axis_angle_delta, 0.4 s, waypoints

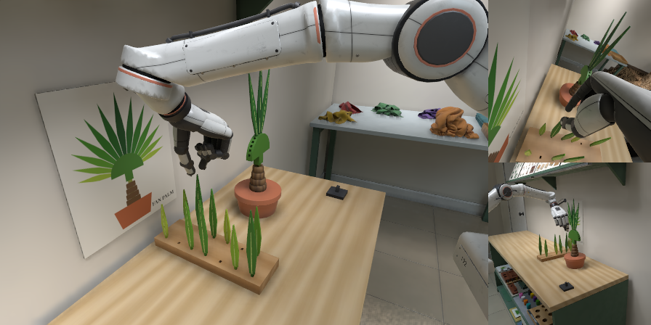R 774 -113 1022, 17 -14 -98, -45 -89 5, 4, tips 22 48 176, 22 85 178, 9 62 106, -14 57 94, -30 56 85. Base. Camera 490 480 1315, 24 -88 -40, -96 -26 -1

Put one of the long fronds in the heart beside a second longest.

position: 0.0 0.1 -3.0; rotation: -0.33 -0.94 0.01 0.9; gripper: 0.4; thumb: 0.0 0.0 0.0; index: 0.0 0.1 0.0; middle: 0.0 -0.1 0.0; ring: 0.0 0.1 0.0; little: 0.0 0.0 0.0
